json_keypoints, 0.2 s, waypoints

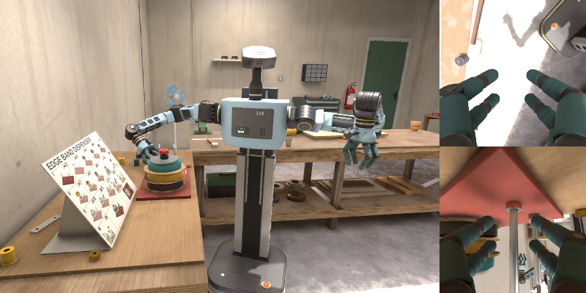R 203 -453 896, 17 77 -62, -98 22 0, 46, tips 19 -31 131, 19 31 131, -19 31 131, -19 -31 131. L 323 427 1025, 0 0 -100, -75 -66 0, 34, tips 19 25 131, 19 -26 131, -19 -26 131, -19 25 131. Base. Camera 1333 196 1322, -93 -27 -26, -28 96 2
{"right": {"points": [182.4, -545.8, 969.5, 235.2, -460.7, 895.6, 171.1, -446.2, 895.7], "thumb": [18.8, -31.2, 131.5], "index": [18.6, 30.7, 131.3], "middle": [-18.6, 30.6, 131.2], "ring": [-18.6, -30.8, 131.0]}, "left": {"points": [323.1, 427.5, 1144.6, 302.9, 409.7, 1024.6, 343.7, 445.2, 1024.7], "thumb": [18.8, 24.6, 130.8], "index": [18.6, -25.7, 131.0], "middle": [-18.6, -25.6, 130.7], "ring": [-18.6, 24.8, 131.3]}, "base": [0.0, 0.0, 0.000]}

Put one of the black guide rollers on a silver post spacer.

{"right": {"points": [178.7, -584.0, 1005.0, 236.6, -503.4, 930.0, 173.2, -484.6, 930.3], "thumb": [18.8, -31.2, 131.4], "index": [18.6, 31.5, 131.3], "middle": [-18.6, 31.0, 131.2], "ring": [-18.6, -30.2, 130.9]}, "left": {"points": [323.1, 427.5, 1144.7, 302.9, 409.5, 1024.7, 343.7, 445.0, 1024.8], "thumb": [18.8, 24.0, 130.3], "index": [18.6, -25.3, 130.9], "middle": [-18.6, -26.0, 130.9], "ring": [-18.6, 24.7, 131.3]}, "base": [0.0, -0.1, 0.000]}
